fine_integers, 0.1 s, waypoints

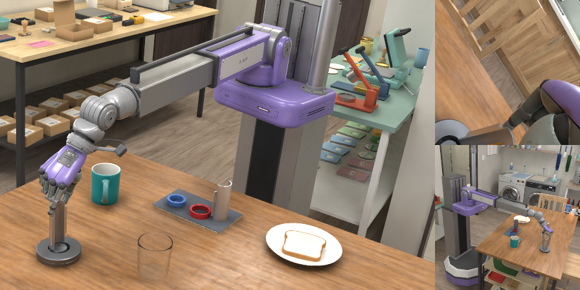R 947 106 137, 8 -23 -97, 94 34 0, 21, tips 15 16 122, 15 71 123, 7 33 70, -8 29 64, -17 31 57. Base. Camera 1748 1119 868, -74 -54 -39, -63 77 12
94740,10605,13741,16819,24074,-2078,2065,1502,1600,12186,1514,7063,12305,698,3266,6993,-767,2853,6415,-1685,3058,5671,0,0,0

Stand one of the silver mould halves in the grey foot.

94674,10639,12843,16828,24105,-2055,0,1603,3544,11819,1766,4895,11860,688,3180,7046,-859,2912,6333,-1643,3095,5770,-29,19,-3
